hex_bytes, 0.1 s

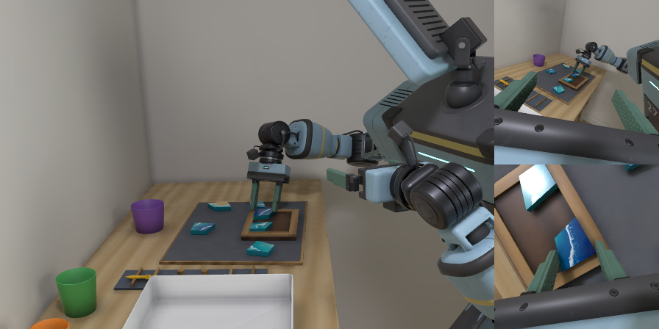R 20 522 1515, -19 91 -37, -90 -1 43, 53. L 184 268 938, -35 7 94, 94 2 35, 110. Base. Camera 567, -1 25 97, 100 5 0

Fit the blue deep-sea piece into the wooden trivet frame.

800800800800800800616800800800800800800000800800800
